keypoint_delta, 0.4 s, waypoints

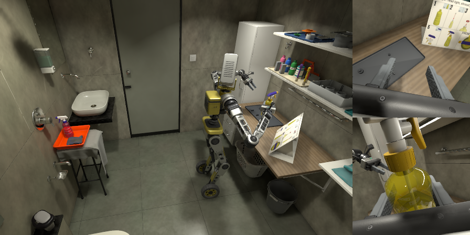R 817 826 1515, 43 -9 90, 90 0 -43, 60. L 812 846 1880, 62 62 -49, -62 0 -78, 60. Base. Camera 2003, 0 54 84, 100 0 0

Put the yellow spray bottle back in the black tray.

R499499500509500495492500503 L499500500 B560502551
